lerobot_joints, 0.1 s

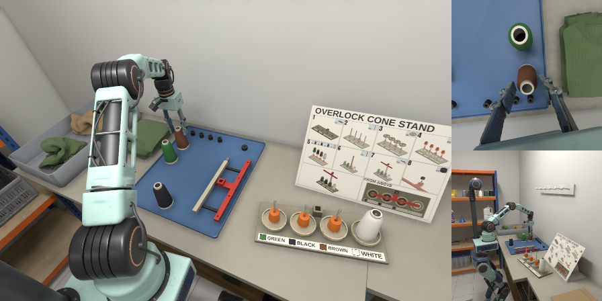R joints -19 54 0 63 0 64 20, 636 204 108, 0 0 -100, 2 100 0, 53. Torso joints 352. Base. Camera -94 -318 757, 67 29 -68, 29 -95 -11
{"j1.pos": -18.7, "j2.pos": 53.7, "j3.pos": -0.2, "j4.pos": 62.6, "j5.pos": 0.1, "j6.pos": 63.7, "j7.pos": 19.7, "grip.pos": 38, "t1.pos": 351.9, "forward.pos": 0.0, "left.pos": 0.0, "turn_left.pos": 0.0}

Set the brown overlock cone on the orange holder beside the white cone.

{"j1.pos": -18.7, "j2.pos": 53.7, "j3.pos": -0.2, "j4.pos": 62.6, "j5.pos": 0.1, "j6.pos": 63.7, "j7.pos": 19.7, "grip.pos": 28, "t1.pos": 351.9, "forward.pos": 0.0, "left.pos": 0.0, "turn_left.pos": 0.0}
